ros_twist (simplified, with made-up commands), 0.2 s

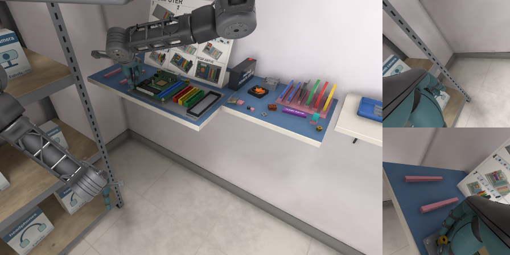R 391 79 913, 0 -1 -100, 100 10 0, 13, tips 14 33 124, 23 61 125, 6 61 125, -10 40 66. L 75 111 632, -1 0 -100, -88 -48 1, 96, tips 15 12 123, 21 -106 124, 4 -106 125, -13 -107 122. Camera -372 -267 1364, 76 11 -64, 15 -99 0

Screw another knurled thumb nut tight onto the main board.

right_twist: {linear: {x: 0.001, y: 0.000, z: -0.005}, angular: {x: 0.01, y: 0.00, z: 0.50}}
right_gripper: {position: 0.006}
right_thumb: {thumb_x: 0.002, thumb_y: 0.005, thumb_z: -0.004}
right_index: {index_x: -0.001, index_y: -0.005, index_z: -0.002}
right_middle: {middle_x: 0.000, middle_y: 0.000, middle_z: 0.000}
right_ring: {ring_x: 0.000, ring_y: 0.000, ring_z: 0.000}
left_twist: {linear: {x: 0.000, y: 0.000, z: 0.000}, angular: {x: 0.00, y: 0.00, z: 0.00}}
left_gripper: {position: 0.096}
left_thumb: {thumb_x: 0.000, thumb_y: 0.000, thumb_z: 0.000}
left_index: {index_x: 0.000, index_y: 0.000, index_z: 0.000}
left_middle: {middle_x: 0.000, middle_y: 0.000, middle_z: 0.000}
left_ring: {ring_x: 0.000, ring_y: 0.000, ring_z: 0.000}
